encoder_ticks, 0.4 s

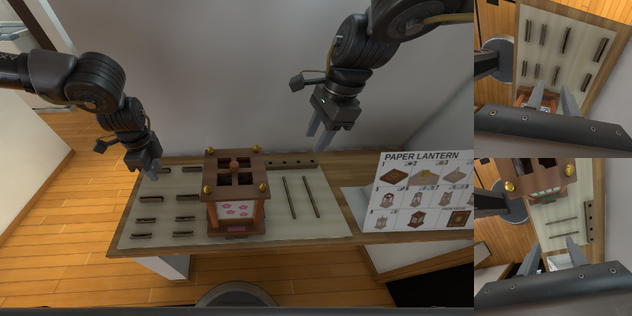R joints 134 29 -114 116 -69 34 83, 454 -200 363, 0 5 -100, 100 5 0, 50. L joints 118 35 -119 121 -68 13 86, 458 244 230, 1 0 -100, 100 5 1, 32. Torso joints 699. Base. Head 0 48. Camera 128 -8 658, 67 0 -74, 0 -100 -1
3571,2376,753,3371,1264,2433,2997,50,3392,2451,695,3430,1275,2195,3025,32,699,0,0,2048,2048,2593

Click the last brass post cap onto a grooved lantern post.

3537,2382,715,3359,1247,2379,2953,50,3392,2451,695,3431,1276,2195,3026,32,699,0,0,2048,2048,2593
